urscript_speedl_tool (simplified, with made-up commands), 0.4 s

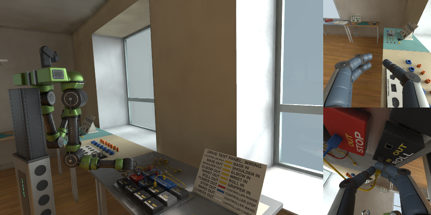R -293 642 1378, -41 74 53, -52 28 -80, 2, tips 0 -12 145, 12 2 143, -12 14 146. L -989 297 2012, -65 35 68, 74 8 67, 24, tips 0 21 145, 12 -19 146, -12 -20 147. Base. Camera 719, -1 11 99, 100 5 0

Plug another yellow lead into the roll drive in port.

right: speedl(in_tool([-0.004, 0.001, 0.019, 0.00, 0.00, 0.00]), a=5)
right: rq_move(254)
right: set_thumb([0.000, 0.000, 0.000])
right: set_index([0.000, 0.000, 0.000])
right: set_middle([0.000, 0.000, 0.000])
left: speedl(in_tool([0.000, 0.000, 0.000, 0.00, 0.00, 0.00]), a=5)
left: rq_move(206)
left: set_thumb([0.000, 0.000, 0.000])
left: set_index([0.000, 0.000, 0.000])
left: set_middle([0.000, 0.000, 0.000])
set_base([0.000, 0.000, 0.000])
